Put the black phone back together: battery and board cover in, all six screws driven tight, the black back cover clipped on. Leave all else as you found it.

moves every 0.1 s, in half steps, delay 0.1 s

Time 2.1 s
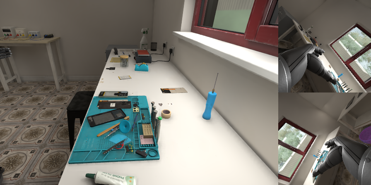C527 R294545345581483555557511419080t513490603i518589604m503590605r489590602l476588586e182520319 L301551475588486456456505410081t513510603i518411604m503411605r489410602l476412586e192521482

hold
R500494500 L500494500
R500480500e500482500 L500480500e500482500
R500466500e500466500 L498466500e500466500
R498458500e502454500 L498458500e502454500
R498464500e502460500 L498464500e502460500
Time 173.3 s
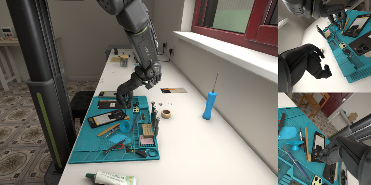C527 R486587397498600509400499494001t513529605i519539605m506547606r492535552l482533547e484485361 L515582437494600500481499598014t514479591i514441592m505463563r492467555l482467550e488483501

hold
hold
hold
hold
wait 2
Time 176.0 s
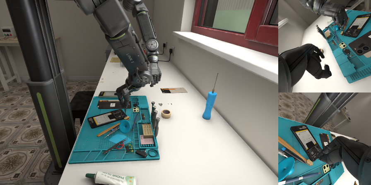C527 R485588397505600507433499574001t514530605i519539605m506546606r492535552l482533547e471485346 L515582437494600500481499598014t514479591i514441592m505463563r492467555l482467550e488483501

R495500503500564498500
R497500504500564500500
R497500504500562500500e475496478
R497500506500562500500
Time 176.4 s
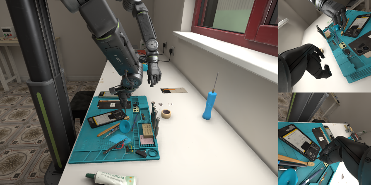C527 R484588397508600504462499593001t513530605i519539605m506546606r492535552l482533547e465484341 L515582437494600500481499598014t514479591i514441592m505463563r492467555l482467550e488483501

R497500506500562498500
R497500506500562500500
R497500506500564500500
R497500506500562500500
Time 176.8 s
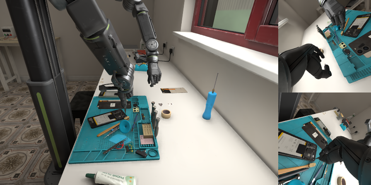C527 R484588398509600501496499600001t513530605i519539605m506546606r492535552l482533547e462483338 L515582437494600500481499598014t514479591i514441592m505463563r492467555l482467550e488483501

R499498506500564498500
R499498504500562498500e486504496
R499500504500562498500
R497500504500562500500
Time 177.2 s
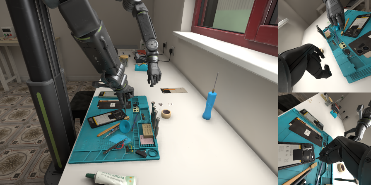C527 R485588398509600498531499595001t513530605i519539605m506546606r492535552l482533547e460483337 L515582437494600500481499598014t514479591i514441592m505463563r492467555l482467550e488483501

R499500504500562500500
R499500506500564500500
R501500506500564500500
R499500504500562500500
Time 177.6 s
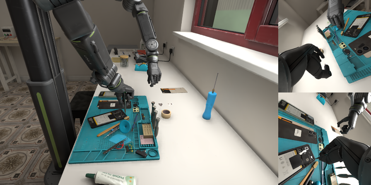C527 R485588399508600496562499579001t513530605i519539605m506546606r492535552l482533547e458486338 L515582437494600500481499598014t514479591i514441592m505463563r492467555l482467550e488483501

R500500502498562500500
R500500502498562500500
R499500504498562500500
R501500504500562498500
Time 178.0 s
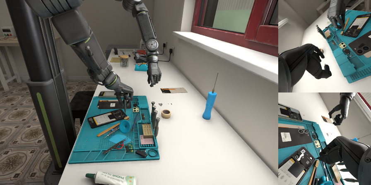C527 R485588399505600493585499553001t513530605i519539605m506546606r492535552l482533547e456489339 L515582437494600500481499598014t514479591i514441592m505463563r492467555l482467550e488483501

R502500502500562498500
R502500502500562500500
R502498502500562500500
R502500502498562500500
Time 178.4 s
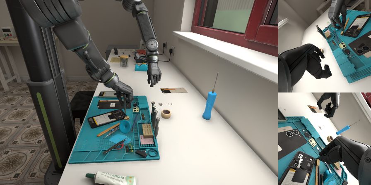C527 R486588399503600492598499521001t513530605i519539605m506546606r492535552l482533547e455494342 L515582437494600500481499598014t514479591i514441592m505463563r492467555l482467550e488483501

R502500502498562500500t498504499m500498499
R501500504498562500500e465546527
R500500502500558500500e441552525
R498500500500542500500
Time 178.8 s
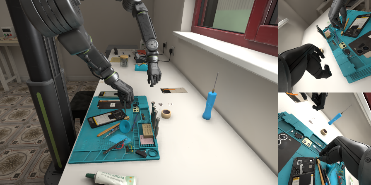C527 R486588399500600491599499486001t512529605i519539605m506547606r492535552l482533547e450501347 L515582437494600500481499598014t514479591i514441592m505463563r492467555l482467550e488483501

hold
R498500498498510498500
R500500500
hold
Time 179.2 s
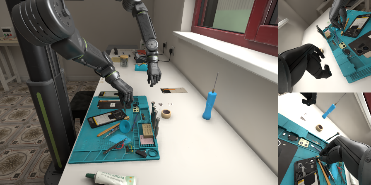C527 R486588399498600491596499472001t512530605i519539605m506547606r492535552l482533547e446504348 L515582437495600500481499598014t514479591i514441592m505463563r492467555l482467550e488483501

hold
Rt500504499
hold
R498498502
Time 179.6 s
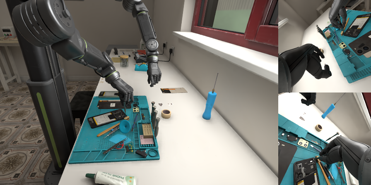C527 R486588399499600491596499472001t512529605i519539605m506547606r492535552l482533547e446504348 L515582437494600500481499598014t514479591i514441592m505463563r492467555l482467550e488483501

R498494502e492502499
R498490502
R498488502
R496488501500490500500e487496492
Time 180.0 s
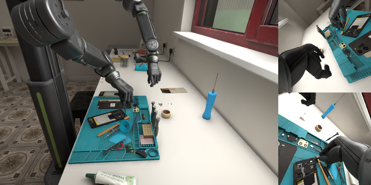C527 R486587399499600491596499472001t513529605i519539605m506547606r492535552l482533547e445504348 L515582437494600500481499598014t514479591i514441592m505463563r492467555l482467550e488483501

R493492503500474500500e480492485
R493496505500458500500e483484477
R493498503500446500500
R493498503500436500500
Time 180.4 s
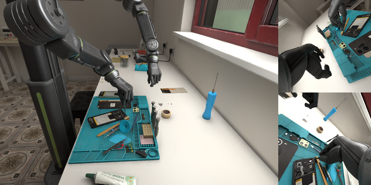C527 R486586399500600491599499486001t513529605i519539605m506547606r492535552l482533547e443502345 L515582437494600500481499598014t514479591i514441592m505463563r492467555l482467550e488483501

R494498501500430500500
R494498501500420500500
R494498501500412500500e528450466
R492498499502400500500t501504499
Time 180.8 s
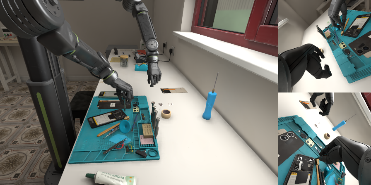C527 R485586400503600491597499526001t513529605i519539605m506547606r492535552l482533547e445495339 L515582437494600500481499598014t514479591i514441592m505463563r492467555l482467550e488483501

R492500499502392500500
R492500497502382500500e555444482
R492498497502374500500e580442496
R495498493500368500500e591444510
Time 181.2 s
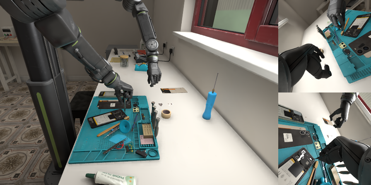C527 R484586400508600495565498576001t514530605i519539605m506547606r492535552l482533547e453486336 L515582437495600500481499598014t514479591i514441592m505463563r492467555l482467550e488483501

R496498489498364502500
R496500487498364502500
R498500488498364502500
R500500490498366502500
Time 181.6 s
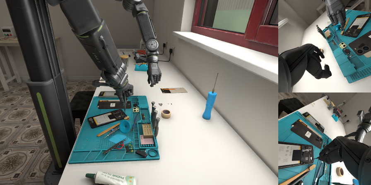C527 R484586399510599502496498600001t514530605i519539605m506547606r492535552l482533547e466481339 L515582437494600500481499598014t514479591i514441592m505463563r492467555l482467550e488483501

R502498490498370502500
R503498492498378502500e567506563
R505498495498386502500e564504567
R505498497498396500500
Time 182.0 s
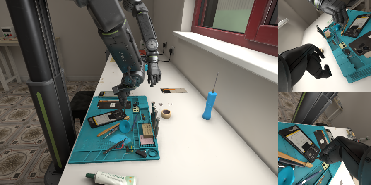C527 R484586397506600508432498573001t514530605i519539605m506547606r492535552l482533547e475482348 L515582437495600500481499598014t514479591i514441592m505463563r492467555l482467550e488483501

R504498499498406500500
R504498501498416500500
R504498503498424500500
R504498503498432500500
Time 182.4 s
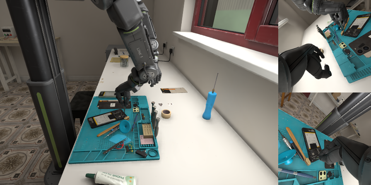C527 R484586397502600509404499530001t514530605i519539605m506547606r492535552l482533547e482482356 L515582437494600500481499598014t514479591i514441592m505463563r492467555l482467550e488483501

R504500503500438500500
R502500502500452500500t499504499
R502498502500470500500
R500498502
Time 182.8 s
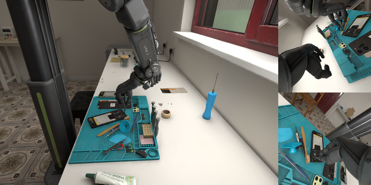C527 R485586397498600510400499497001t514530605i519539605m506547606r492535552l482533547e485483361 L515582437494600500481499598014t514479591i514441592m505463563r492467555l482467550e488483501

hold
hold
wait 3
R500500500503500496500
R500502498505500495500
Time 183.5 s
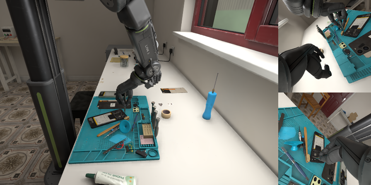C527 R485586397498600509400499494001t514530605i519539605m506547606r492535552l482533547e485483362 L515582437494600500481499598014t514479591i514441592m505463563r492467555l482467550e488483501

R500504498
hold
R498502500
R498502502
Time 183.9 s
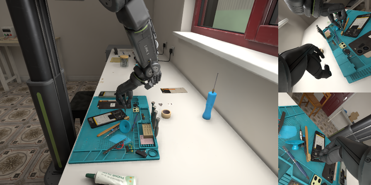C527 R486587397500599511400501494001t514530605i519539605m506547606r492535552l482533547e485483361 L515582437494600500481499598014t514479591i514441592m505463563r492467555l482467550e488483501

R498502502
R498502502
hold
hold
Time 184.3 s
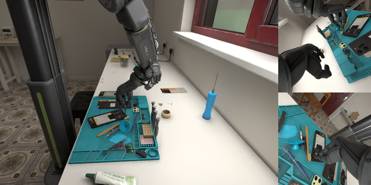C527 R485588397500599512400501494001t514530605i519539605m506547606r492535552l482533547e484484361 L515582437494600500481499598014t514479591i514441592m505463563r492467555l482467550e488483501

hold
hold
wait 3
R498500502
R498502502500504500500
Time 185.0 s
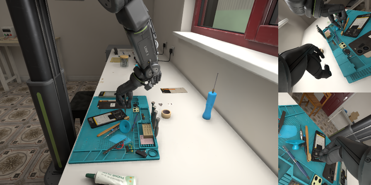C527 R485588396500599512400501494001t514530605i519539605m506547606r492535552l482533547e484484361 L515582437494600500481499598014t514479591i514441592m505463563r492467555l482467550e488483501

R498502502500520500500
R496500501500538500500
R494500501500552500500
R493500503500560500500
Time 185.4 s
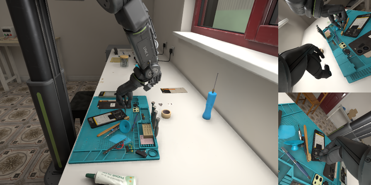C527 R485588397502599511400501506001t513530605i519539605m506547606r492535552l482533547e482484358 L515582437494600500481499598014t514479591i514441592m505463563r492467555l482467550e488483501

R494500501500562500500
R493500503500562500500
R495500503500562500500
R495500503500562500500e473498467
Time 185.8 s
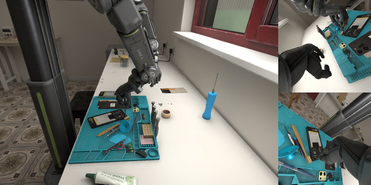C527 R485588397505599510408501539001t513530605i519540605m506547606r492535552l482533547e477484352 L515582437494600500481499598014t514479591i514441592m505463563r492467555l482467550e488483501

R495500503500564500500
R495500505500564500500
R495500505500564500500
R495500505500562500500
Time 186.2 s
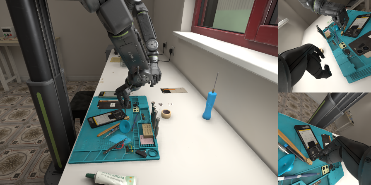C527 R485588397508599507427501568001t513530605i519540605m506547606r492535552l482533547e472484347 L515582437494600500481499598014t514479591i514441592m505463563r492467555l482467550e488483501

R495500505500562500500e474496474
R495500505500562498500
R497500506500562498500
R497500506500564500500
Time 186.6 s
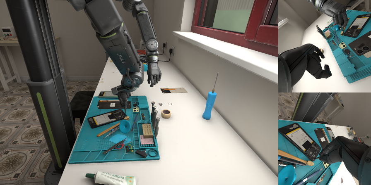C527 R484588398511599504454501589001t513530605i519540605m506547606r492535552l482533547e468483342 L515582437494600500481499598014t514479591i514441592m505463563r492467555l482467550e488483501

R497498506500564500500
R497500506500562500500
R497500506500562500500
R499500506500562500500
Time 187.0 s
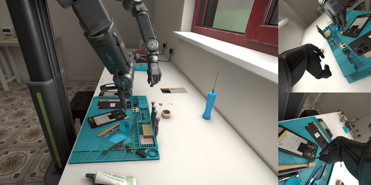C527 R484588398511599500488502599001t513530605i519540605m506547606r492535552l482533547e465482339 L515582437494600500481499598014t514479591i514441592m505463563r492467555l482467550e488483501

R499498506500562498500
R499498506500562498500e496500497
R499498506500562498500
R499500506500562500500
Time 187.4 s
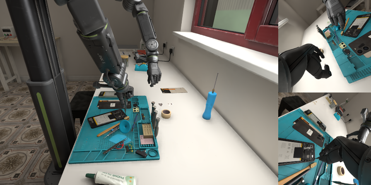C527 R485588399511599496522501597001t513530605i519540605m506547606r492535552l482533547e464482339 L515582437494600500481499598014t514479591i514441592m505463563r492467555l482467550e488483501

R499500504500562500500
R499500506500562500500
R499500504500562500500
R501498504500562500500
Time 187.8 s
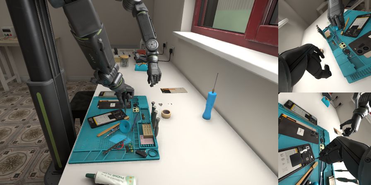C527 R485588399508599493554501584001t513530605i519540605m506547606r492535552l482533547e463484339 L515582437494600500481499598014t514479591i514441592m505463563r492467555l482467550e488483501

R501500504500562500500
R501498504498562500500
R501500504498562500500
R501500504498562500500
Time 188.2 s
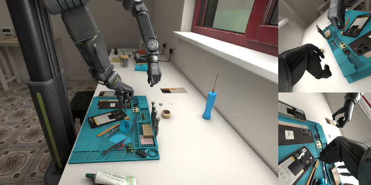C527 R485588399505599490580502560001t513530605i519540605m506547606r492535552l482533547e461488341 L515582437494600500481499598014t514479591i514441592m505463563r492467555l482467550e488483501

R502500502500562498500
R502500502500562498500
R502500502500562498500
R502498502500562500500e486534522
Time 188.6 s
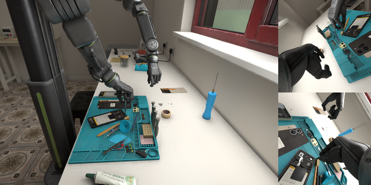C527 R486588400502599489596501529001t513530605i519540605m506547606r492535552l482533547e459492343 L515582437494600500481499598014t514479591i514441592m505463563r492467555l482467550e488483501

R501498504500562500500e449550516
R502498502500562500500e414564517
R502500498498562500500e395570522
R501500494498560500500e406562530
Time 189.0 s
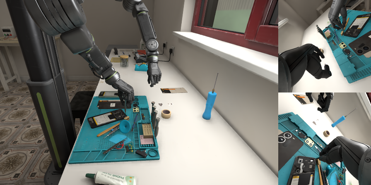C527 R486588400498599490600502495001t513530605i519540605m506547606r492535552l482533547e449501346 L515582437494600500481499598014t514479591i514441592m505463563r492467555l482467550e488483501

R499500494498544500500
hold
hold
hold
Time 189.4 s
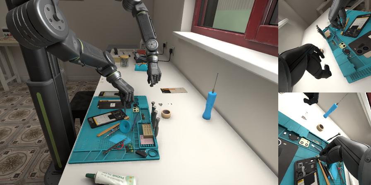C527 R486588399495599490596502472001t513530605i519540605m506547606r492535552l482533547e441506349 L515582437494600500481499598014t514479591i514441592m505463563r492467555l482467550e488483501

hold
hold
hold
hold
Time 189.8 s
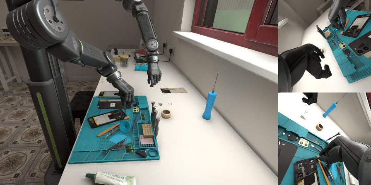C527 R486588399495599490596502472001t513530605i519540605m506547606r492535552l482533547e441506349 L515582437494600500481499598014t514479591i514441592m505463563r492467555l482467550e488483501

hold
hold
hold
R498496502
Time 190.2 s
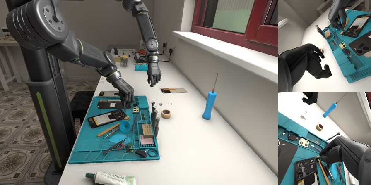C527 R487588399495599490596502472001t513530605i519540605m506547606r492535552l482533547e441506349 L515582437494600500481499598014t514479591i514441592m505463563r492467555l482467550e488483501

R498492502e492502499
R498488502e490502498
R498486502500498500500e488500496
R495488503500484500500e483496491
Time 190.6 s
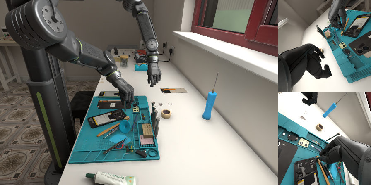C527 R486587399495599490596502472001t513530605i519540605m506547606r492535552l482533547e440506349 L515582437494600500481499598014t514479591i514441592m505463563r492467555l482467550e488483501

R493494505500466500500e482490483
R491498505500450498500
R493498503500440498500
R491498503500432500500
